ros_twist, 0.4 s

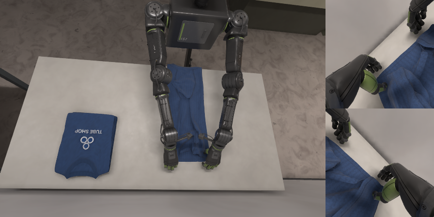R 746 -87 827, 6 0 -100, 98 19 6, 45, tips 15 17 124, 21 77 125, 4 77 125, -12 77 121, -27 80 109. L 741 111 825, 4 0 -100, -98 17 -4, 45, tips 15 -16 124, 21 -77 125, 4 -77 125, -13 -78 122, -28 -80 109. Base. Camera 739 -228 1740, -31 9 -95, -1 100 10

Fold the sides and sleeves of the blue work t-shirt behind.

right_twist: {linear: {x: -0.006, y: -0.002, z: 0.037}, angular: {x: 0.00, y: -0.01, z: 0.00}}
right_gripper: {position: 0.045}
right_thumb: {thumb_x: 0.000, thumb_y: 0.000, thumb_z: 0.000}
right_index: {index_x: 0.000, index_y: 0.000, index_z: 0.000}
right_middle: {middle_x: 0.000, middle_y: 0.000, middle_z: 0.000}
right_ring: {ring_x: 0.000, ring_y: 0.000, ring_z: 0.000}
right_little: {little_x: 0.000, little_y: 0.000, little_z: 0.000}
left_twist: {linear: {x: -0.007, y: 0.000, z: 0.035}, angular: {x: -0.01, y: -0.01, z: 0.00}}
left_gripper: {position: 0.045}
left_thumb: {thumb_x: 0.000, thumb_y: 0.000, thumb_z: 0.000}
left_index: {index_x: 0.000, index_y: 0.000, index_z: 0.000}
left_middle: {middle_x: 0.000, middle_y: 0.000, middle_z: 0.000}
left_ring: {ring_x: 0.000, ring_y: 0.000, ring_z: 0.000}
left_little: {little_x: 0.000, little_y: 0.000, little_z: 0.000}
cmd_vel: {linear: {x: 0.000, y: 0.000}, angular: {z: 0.000}}
